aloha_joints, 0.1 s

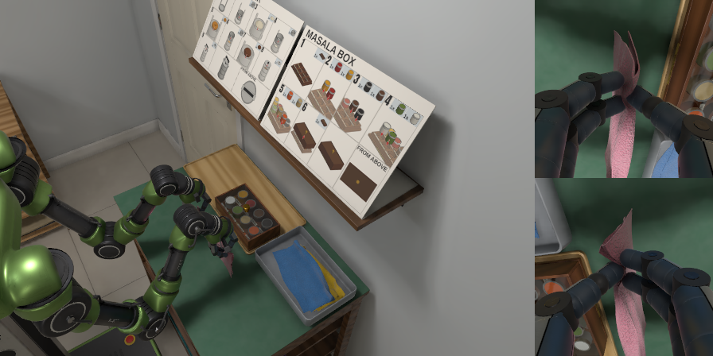R joints -14 20 127 -13 -103 -169, 546 -130 163, 10 0 -100, -99 7 -10, 0, tips 0 -9 147, 12 5 147, -12 5 148. L joints -24 23 122 -18 -102 -166, 549 60 162, 10 1 -100, 100 1 10, 0, tips 0 10 145, 12 -8 146, -12 -4 146. Torso joints 509. Base. Camera 227 -877 1343, 37 58 -72, 84 -55 0
[-0.410, 0.401, 2.132, -0.308, -1.773, -2.904, 0.00, 0.000, 0.010, 0.145, 0.012, -0.008, 0.146, -0.012, -0.004, 0.146, -0.252, 0.355, 2.214, -0.229, -1.789, -2.954, 0.00, 0.000, -0.009, 0.147, 0.012, 0.005, 0.147, -0.012, 0.005, 0.148, 0.509, 0.000, 0.000, 0.000]

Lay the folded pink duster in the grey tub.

[-0.475, 0.440, 2.082, -0.351, -1.769, -2.861, 0.00, 0.000, 0.002, 0.141, 0.012, -0.003, 0.144, -0.012, 0.003, 0.143, -0.180, 0.355, 2.230, -0.212, -1.792, -2.968, 0.00, 0.000, 0.005, 0.141, 0.012, -0.003, 0.144, -0.012, -0.005, 0.143, 0.509, 0.000, 0.000, 0.000]
